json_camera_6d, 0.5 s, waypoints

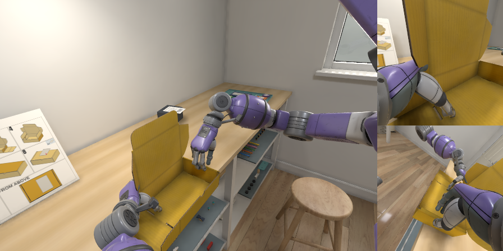R 58 137 692, 4 89 45, -65 37 -67, 20, tips 15 27 125, 23 62 125, 6 63 124, -11 43 59. L -127 229 638, 38 42 82, 58 59 -57, 88, tips 20 7 122, 21 -96 125, 4 -96 125, -12 -96 122. Base. Camera 516, -4 -89 -45
{"right": {"position": [0.058, 0.137, 0.692], "rotation": [0.761, 0.268, -0.591, -0.648, 0.367, -0.668], "gripper": 0.020, "thumb": [0.015, 0.027, 0.125], "index": [0.023, 0.062, 0.125], "middle": [0.006, 0.063, 0.124], "ring": [-0.011, 0.043, 0.059]}, "left": {"position": [-0.127, 0.229, 0.638], "rotation": [0.723, -0.690, 0.023, 0.579, 0.587, -0.566], "gripper": 0.088, "thumb": [0.020, 0.007, 0.122], "index": [0.021, -0.096, 0.125], "middle": [0.004, -0.096, 0.125], "ring": [-0.012, -0.096, 0.122]}, "base": [0.000, 0.000, 0.000]}

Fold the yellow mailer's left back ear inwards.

{"right": {"position": [0.000, 0.155, 0.671], "rotation": [0.356, 0.404, -0.843, -0.933, 0.199, -0.299], "gripper": 0.058, "thumb": [0.015, 0.010, 0.125], "index": [0.023, 0.083, 0.126], "middle": [0.006, 0.083, 0.126], "ring": [-0.010, 0.040, 0.066]}, "left": {"position": [-0.121, 0.244, 0.647], "rotation": [0.729, -0.684, 0.026, 0.581, 0.599, -0.552], "gripper": 0.093, "thumb": [0.011, 0.013, 0.120], "index": [0.021, -0.096, 0.125], "middle": [0.004, -0.095, 0.125], "ring": [-0.012, -0.096, 0.122]}, "base": [0.000, 0.000, 0.000]}
